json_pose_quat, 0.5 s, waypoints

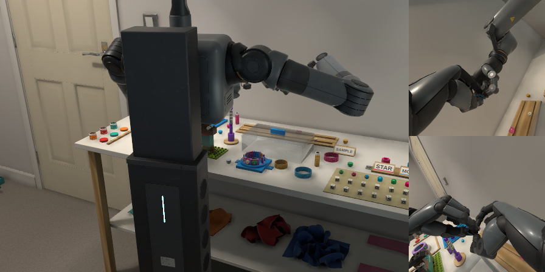R 497 -235 235, -16 84 -52, 95 27 15, 7, tips 17 29 107, 25 60 109, 6 44 65, -13 42 59. L 490 -230 250, 47 -48 -74, -43 61 -67, 0, tips 16 -36 123, 24 -56 124, 6 -44 65, -13 -42 58. Base. Camera -1179 -463 725, 88 29 -38, 30 -95 -3
{"right": {"position": [0.497, -0.235, 0.235], "rotation": [0.349, -0.496, -0.717, -0.343], "gripper": 0.007, "thumb": [0.017, 0.029, 0.107], "index": [0.025, 0.060, 0.109], "middle": [0.006, 0.044, 0.065], "ring": [-0.013, 0.042, 0.059]}, "left": {"position": [0.490, -0.230, 0.250], "rotation": [0.157, -0.302, 0.882, -0.326], "gripper": 0.000, "thumb": [0.016, -0.036, 0.123], "index": [0.024, -0.056, 0.124], "middle": [0.006, -0.044, 0.065], "ring": [-0.013, -0.042, 0.058]}, "base": [0.000, 0.000, 0.000]}

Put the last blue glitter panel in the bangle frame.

{"right": {"gripper": 0.010, "thumb": [0.017, 0.028, 0.107], "index": [0.025, 0.063, 0.109], "middle": [0.006, 0.044, 0.072], "ring": [-0.013, 0.041, 0.064]}, "left": {"position": [0.490, -0.230, 0.251], "thumb": [0.019, -0.047, 0.120], "index": [0.023, -0.046, 0.121], "middle": [0.006, -0.045, 0.064], "ring": [-0.013, -0.043, 0.057]}}
